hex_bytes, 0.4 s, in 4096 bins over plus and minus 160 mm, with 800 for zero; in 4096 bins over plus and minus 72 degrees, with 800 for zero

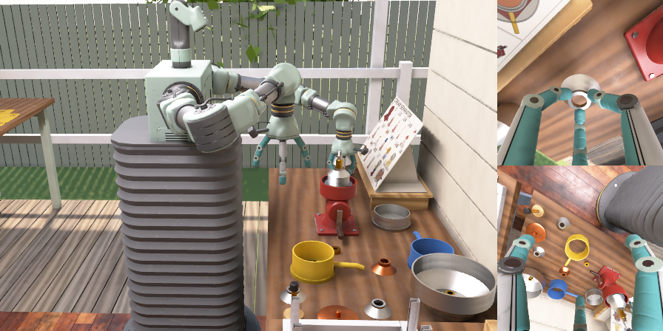R 84 510 1295, 0 100 0, 4 0 100, 142, tips 0 -82 147, 71 41 147, -71 41 147. L 348 751 1825, 1 100 0, -15 0 -99, 29, tips 0 21 146, 20 -11 146, -20 -12 146. Base. Camera 861, 0 36 93, 100 1 0

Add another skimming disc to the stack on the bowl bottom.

8008008008008008000008008008008008008008008008007E9908394800800800E668008008007FA7EF801800800800800800800
